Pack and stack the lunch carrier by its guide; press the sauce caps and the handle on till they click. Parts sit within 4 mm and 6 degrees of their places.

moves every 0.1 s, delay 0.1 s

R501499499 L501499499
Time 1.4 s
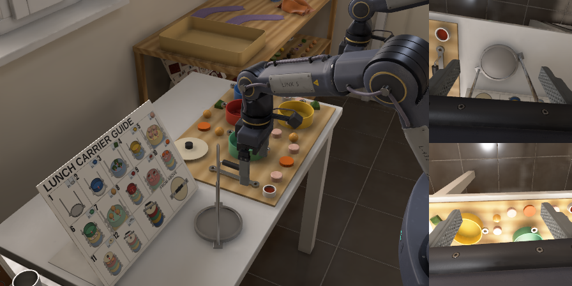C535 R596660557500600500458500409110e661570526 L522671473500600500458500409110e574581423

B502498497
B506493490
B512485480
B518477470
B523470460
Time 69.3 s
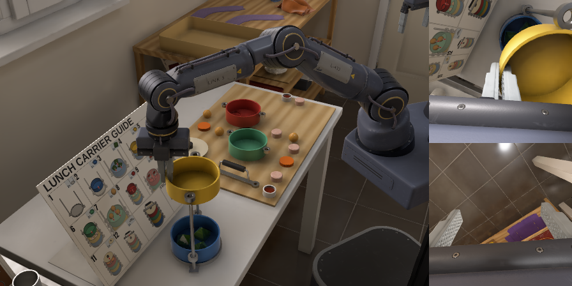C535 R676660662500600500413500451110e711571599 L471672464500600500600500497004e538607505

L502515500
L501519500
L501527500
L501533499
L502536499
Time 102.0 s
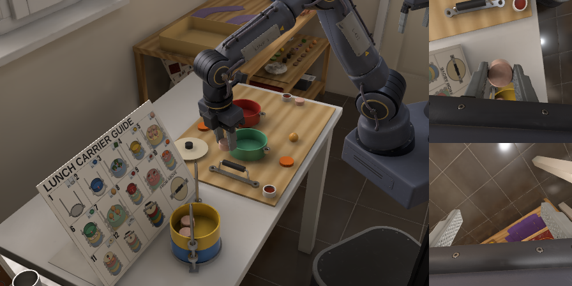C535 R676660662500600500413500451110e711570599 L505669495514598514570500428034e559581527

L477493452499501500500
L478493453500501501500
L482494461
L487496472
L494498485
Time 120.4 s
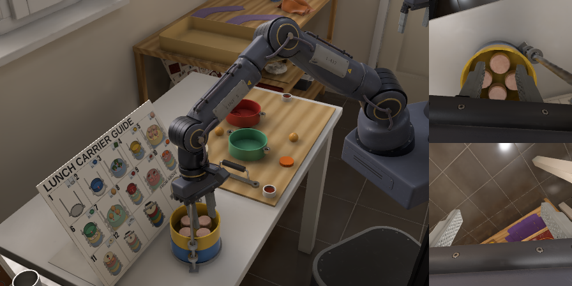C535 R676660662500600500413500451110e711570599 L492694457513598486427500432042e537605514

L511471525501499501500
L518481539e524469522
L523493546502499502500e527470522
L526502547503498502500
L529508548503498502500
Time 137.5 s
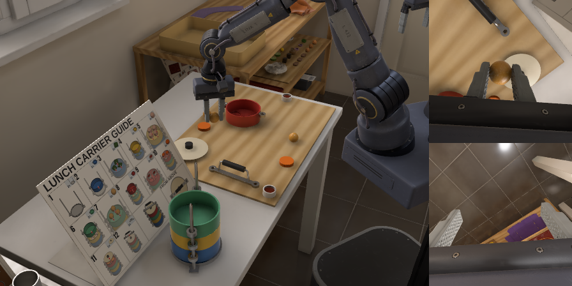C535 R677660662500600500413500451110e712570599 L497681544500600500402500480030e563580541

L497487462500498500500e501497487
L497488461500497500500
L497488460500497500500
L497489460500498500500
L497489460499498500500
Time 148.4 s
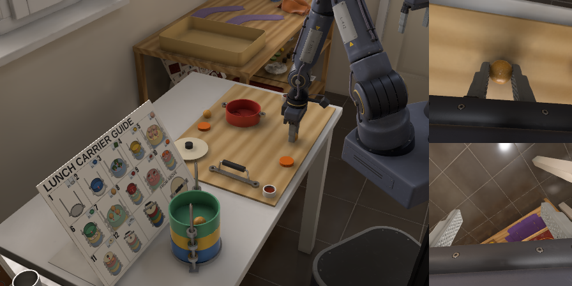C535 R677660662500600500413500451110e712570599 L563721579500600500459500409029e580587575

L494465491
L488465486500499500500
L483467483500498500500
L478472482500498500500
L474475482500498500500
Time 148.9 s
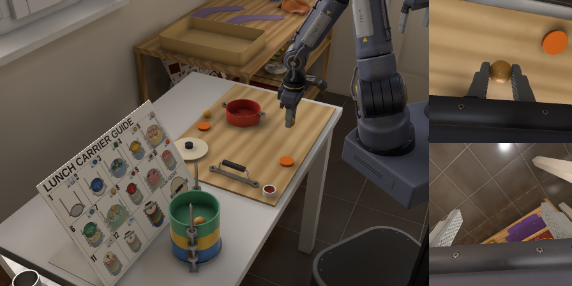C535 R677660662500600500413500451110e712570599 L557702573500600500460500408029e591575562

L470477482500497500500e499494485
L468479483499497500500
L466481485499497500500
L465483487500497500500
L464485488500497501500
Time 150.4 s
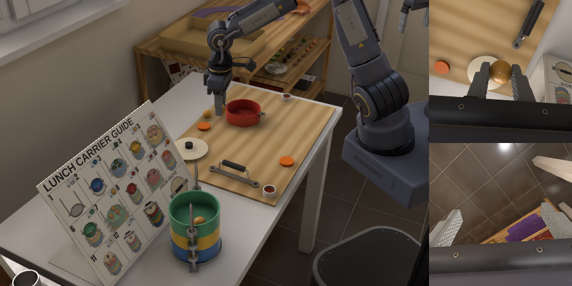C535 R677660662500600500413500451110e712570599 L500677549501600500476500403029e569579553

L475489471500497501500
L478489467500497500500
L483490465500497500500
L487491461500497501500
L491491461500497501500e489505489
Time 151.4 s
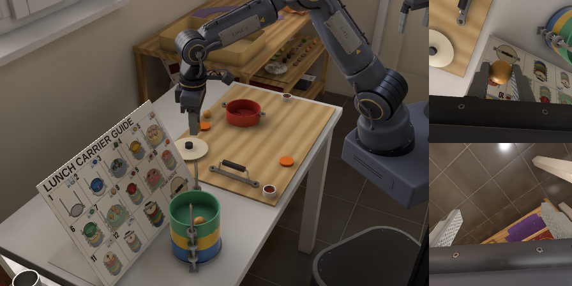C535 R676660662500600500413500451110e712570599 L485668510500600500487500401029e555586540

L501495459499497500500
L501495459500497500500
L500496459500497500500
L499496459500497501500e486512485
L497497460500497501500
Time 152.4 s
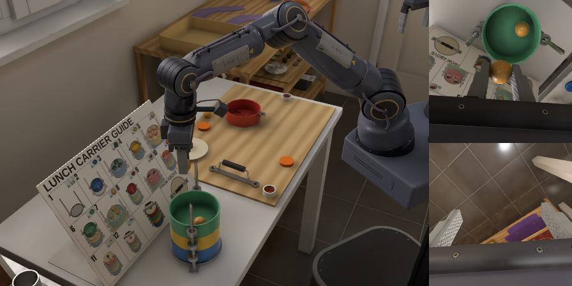C535 R676660662500600500413500451110e711571599 L480666467501600500496500400029e540599519

L497501491
hold
hold
hold
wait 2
L502498500
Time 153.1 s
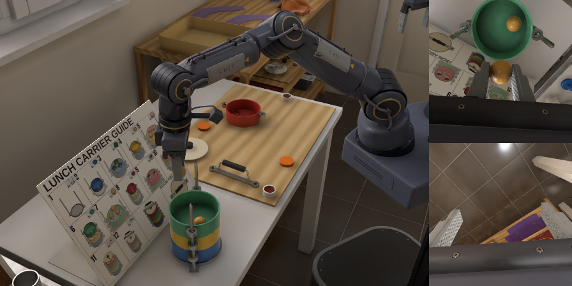C535 R676660662500600500413500451110e711571599 L479667464500600500496500400029e538604515

L503498500
hold
hold
L501499499501499500500
L501501499
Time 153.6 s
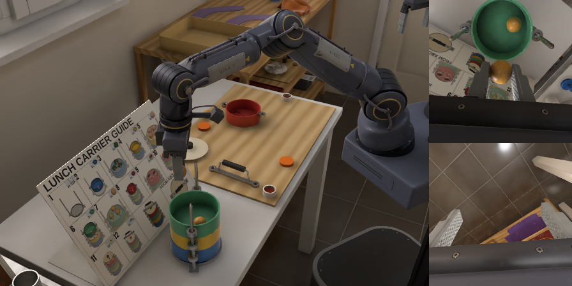C535 R676660662500600500413500451110e712571599 L479666464500600500496500400029e538603515

L501513499
L501526500
L501537500
L501541500
L502543500e490516504
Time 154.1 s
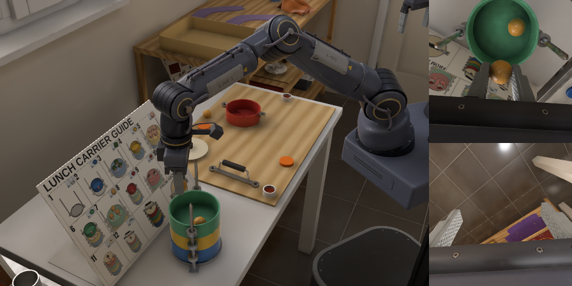C535 R676660662500600500413500451110e712571599 L479679464500600501497501400029e536606515

L501540499e490518504
L501535499
L501527500
L502518500
L502510499
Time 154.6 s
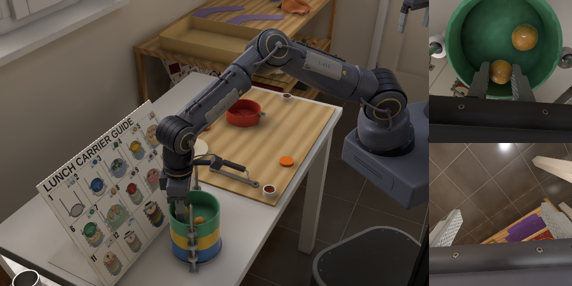C535 R676660662500600500413500451110e711571599 L479699464500600501497501400029e531615516

L502505499
hold
L501500500
hold
L501500500500500500519
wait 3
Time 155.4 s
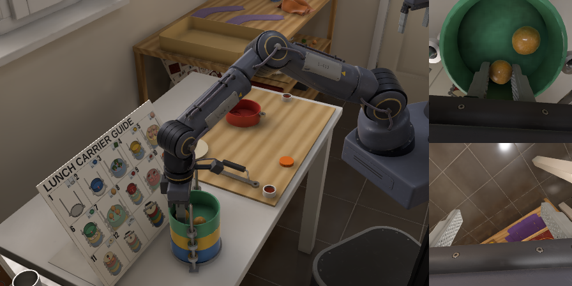C535 R676660662500600500413500451110e711571599 L479701463500600500497500400029e531616516

hold
hold
L501496499
L501486499
L501474500
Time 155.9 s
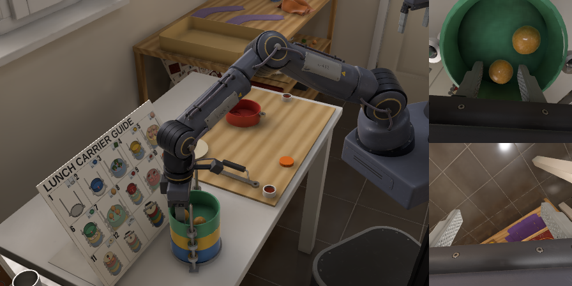C535 R676660662500600500413500451110e711571599 L479700463500600500497500400048e531616516

L502462501
L502456505
L502460518
L502471533
L501483544e511481530
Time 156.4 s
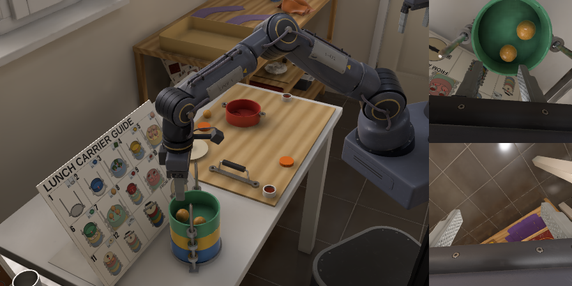C535 R676660662500600500413500451110e711571599 L479681469500600500497500400048e536606518

L500489552500499500500e511484533
L498496556500498500500
L497500554
L496502554501499500500
L495504553500498500500
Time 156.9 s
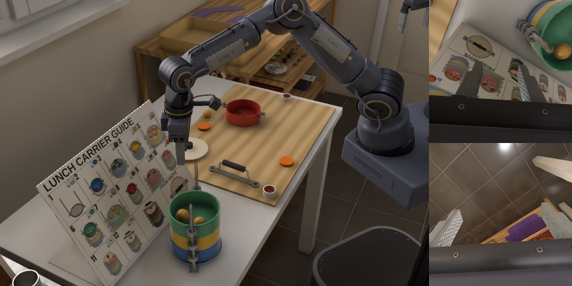C535 R676660662500600500413500451110e711571599 L477678498500600500499500400048e542598535

L495506555
L496507555500499500500e504504528
L498508553501499500500e504506527
L499509555501498500500
L502510554
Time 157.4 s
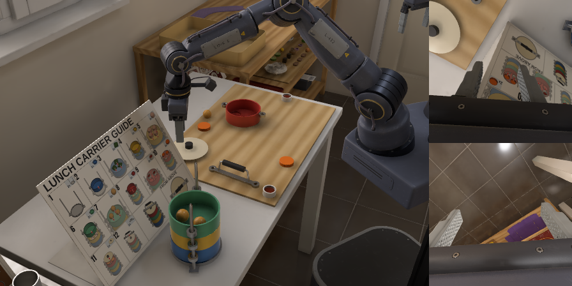C535 R676660662500600500413500451110e712571599 L475682527500600500502500400048e545598549

L504511554500499500500
L507513554500499500500
L509513552501499500500
L511513551501498500500
L512514551e511510528
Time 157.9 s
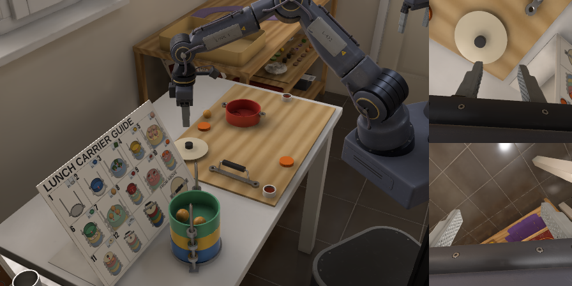C535 R676660662500600500413500451110e712571599 L477689557500600500504500400048e549601562

L514515550500499500500
L515516550500499500500
L515517549500498500500
L515518550
L514519549501499500500
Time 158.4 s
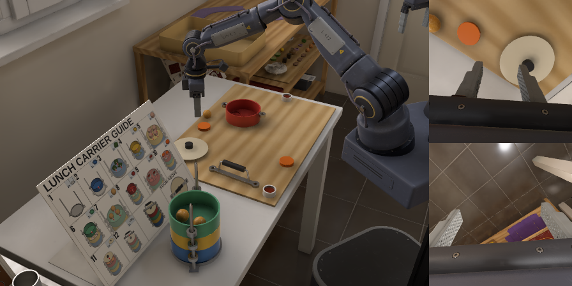C535 R677660662500600500413500451110e712570599 L484698585500600500508500400048e555607576

L513520549501499501500
L511521547
L509522547500499500500
L506519538
L504514526e500523510
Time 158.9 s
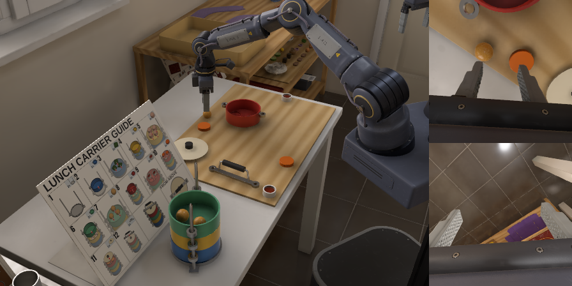C535 R677660662500600500413500451110e712570599 L490710612500600499509499400048e558619587

L502507514
hold
hold
L501499499
L501501499
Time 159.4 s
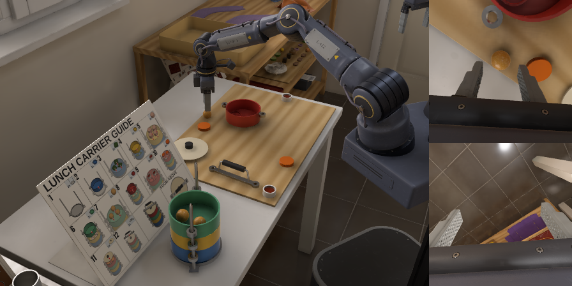C535 R677660662500600500413500451110e712570599 L491713617500600500510500400048e558625589

L500511499
L500522498
L500523499
L500517499
L501508499
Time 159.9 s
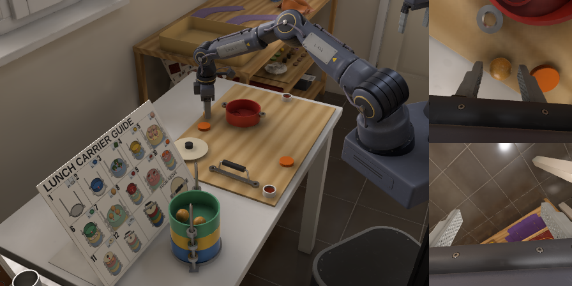C535 R677660662500600500413500451110e712570599 L490722617500600500509500400048e557629590

hold
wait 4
L500499499
L499499499
hold
hold
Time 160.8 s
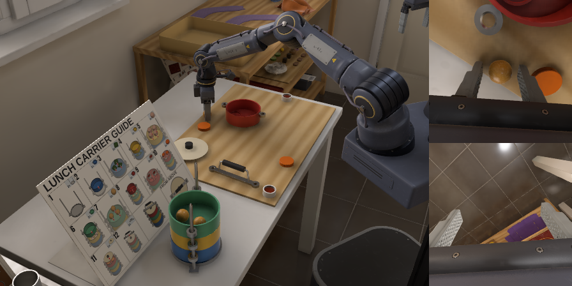C535 R677660662500600500413500451110e712570599 L490723617500600500509500400048e556631590

hold
L501499499501500500479
hold
L501499499500500500500
hold
hold
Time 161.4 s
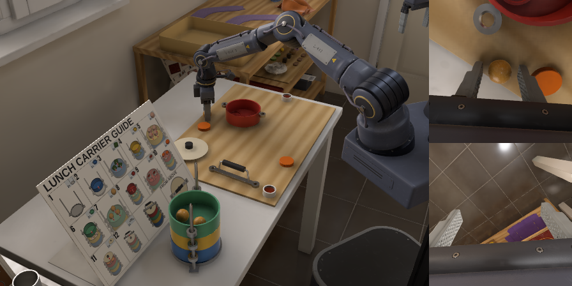C535 R677660662500600500413500451110e712570599 L490723617500600500509500400048e556630590

hold
hold
hold
L500492499500500500496
L500480499
L500470495
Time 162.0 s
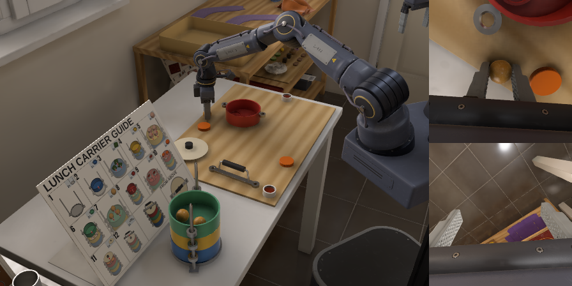C535 R677660662500600500413500451110e712570599 L490722616500600500509500400030e556630590

L501466488500498500500
L501467481500497500500e507476495
L501468476500496500500e508475494
L500472471500494500500
L500474468500493500500
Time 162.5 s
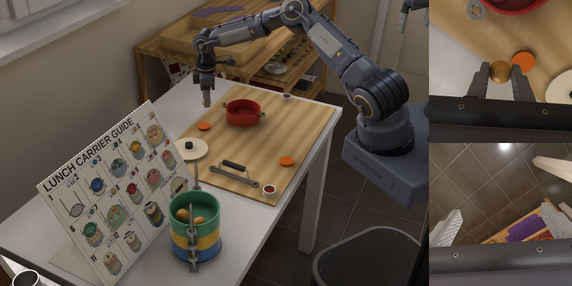C535 R677660662500600500413500451110e712570599 L490705609500600501513501401030e560617587

L500477466500493500500
L500479466499493500500
L500481466499493499500
L501481464500493499500
L500482462500493500500e503484488
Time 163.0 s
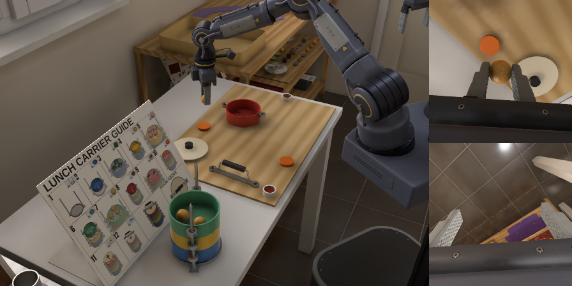C535 R677660662500600500413500451110e712570599 L490693592500600500526500404030e562604580

L500484463500492500500
L501486464500492500500
L500486462499493500500
L500486462500493500500
L500486462500492500500
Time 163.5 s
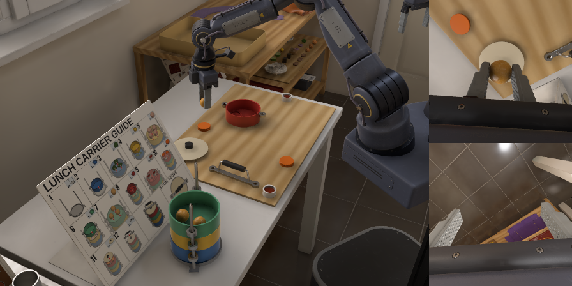C535 R677660662500600500413500451110e712570599 L490685572500600500540500408030e563596572

L501487462500493500500
L501488461499493500500e498493488
L500489461500493500500e497495489
L500489462500492500500
L500489461500492500500
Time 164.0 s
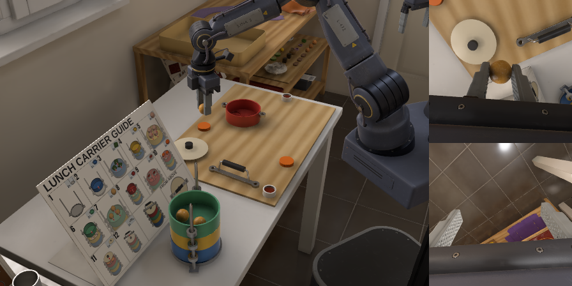C535 R677660662500600500413500451110e712570599 L490678551500600500552501415030e562590564

L501490461500493500500
L501491461500493500500
L500491461499493500500
L500491462499493500500
L500491461500492500500
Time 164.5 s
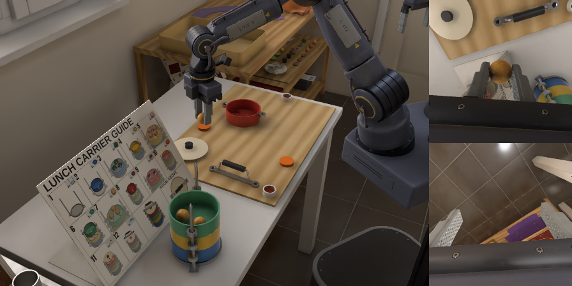C535 R677660662500600500413500451110e712570599 L490673530500600500564500423030e559587555

L501491461500492500500e491502486
L501492461500493500500e490503487
L500493462500493500500
L500493460500493500500
L501494461500493500500
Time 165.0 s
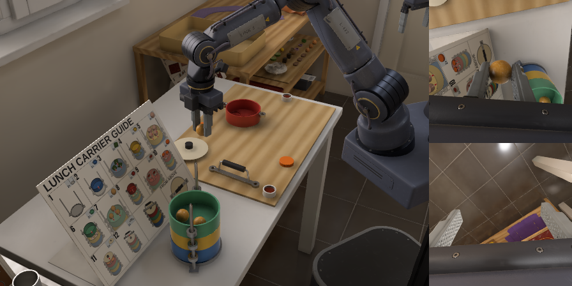C535 R676660662500600500413500451110e712570599 L490669509500600500574500433030e554588547

L500494461500493501500
L501494460500493501500
L501494460500493500500
L500495460500494500500
L500497461499496500500e485513482
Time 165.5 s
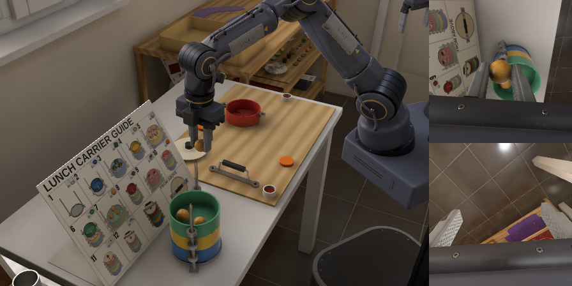C535 R676660662500600500413500451110e712570599 L490666487500600501582500443030e548591537

L501499465499498500500e487513483
L501501470500499501500e489511483
L501502478500499501500e492508487
L501501490
hold
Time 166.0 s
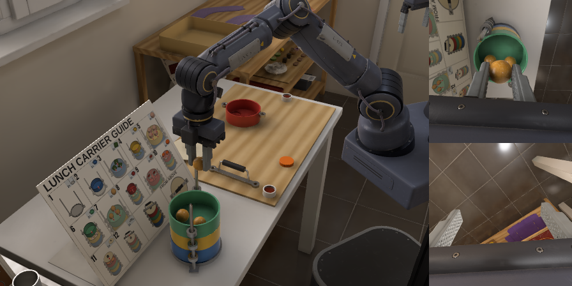C535 R676660662500600500413500451110e711571599 L490666470500600500585500447030e542597527

hold
hold
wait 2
L502499500
hold
hold
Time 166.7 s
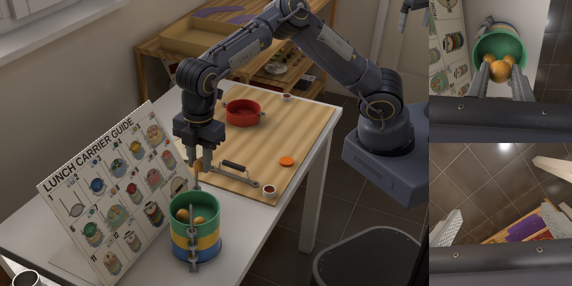C535 R676660662500600500413500451110e711571599 L490666469500600500585500447030e542597527

hold
L501513500
L501527500
L501538500
L501541499
L502543499
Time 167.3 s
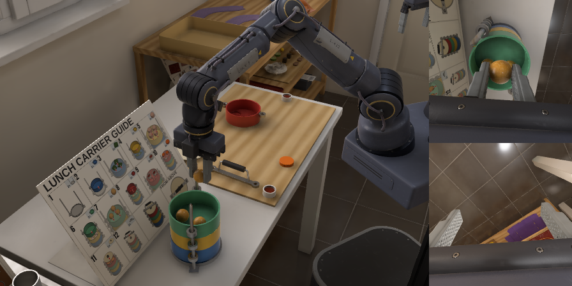C535 R676660662500600500413500451110e711571599 L490677470500600500585500447030e540600528

L502541500500500500500e487520501
L501535500
L501527499
L501517499
L501510500
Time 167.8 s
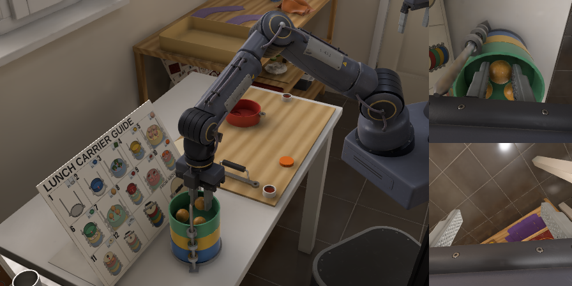C535 R676660662500600500413500451110e712571599 L490698469500600500585500447030e534609527

L501504500
hold
hold
L501499500500500500515
L501499500500500500510
hold
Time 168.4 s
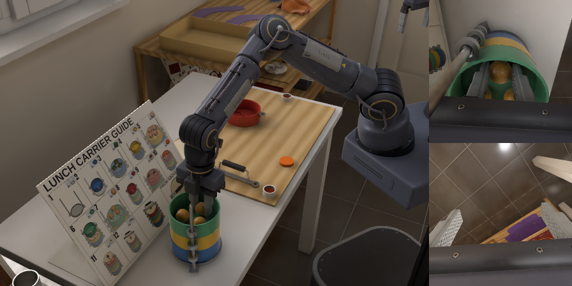C535 R676660662500600500413500451110e712571599 L490701469500600500585500447030e533610527

hold
hold
hold
L501493500
L501482499
